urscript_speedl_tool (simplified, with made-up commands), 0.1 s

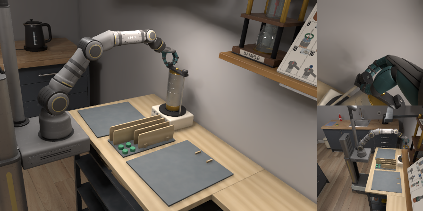R 102 495 1534, 19 97 17, 90 -25 37, 26, tips 11 20 104, 20 58 106, 6 58 105. Base. Camera 1663, 4 44 90, 100 -8 0

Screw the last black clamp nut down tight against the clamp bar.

speedl(in_tool([0.005, -0.004, -0.011, 0.02, -0.01, 1.36]), a=5)
rq_move(221)
set_thumb([0.000, 0.000, 0.000])
set_index([0.002, -0.012, -0.014])
set_middle([0.000, 0.000, 0.000])
set_base([0.000, 0.000, 0.00])
